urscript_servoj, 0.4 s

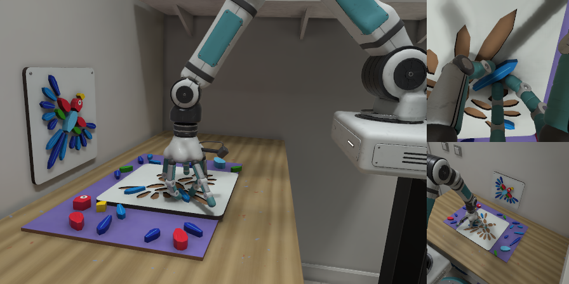R joints -9 37 113 0 30 -21, 537 73 36, 0 0 -100, 87 50 0, 23, tips 0 -20 146, 113 -37 129, 11 16 146, -12 15 146, -113 -36 129. Torso joints 689. Base. Camera 335 817 350, 17 -96 -23, -98 -18 5
servoj([-0.1501, 0.6374, 1.9712, 0.0017, 0.5288, -0.3719])
rq_move(219)
set_thumb([0.000, -0.020, 0.146])
set_index([0.113, -0.037, 0.129])
set_middle([0.011, 0.016, 0.146])
set_ring([-0.012, 0.015, 0.146])
set_little([-0.113, -0.036, 0.129])
set_torso([0.689])
set_base([0.000, 0.000, 0.0000])

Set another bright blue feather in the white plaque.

servoj([-0.0763, 0.6417, 1.9118, 0.0053, 0.5796, -0.1930])
rq_move(217)
set_thumb([0.000, -0.020, 0.147])
set_middle([0.012, 0.017, 0.146])
set_ring([-0.011, 0.016, 0.147])
set_base([0.000, 0.000, -0.0001])
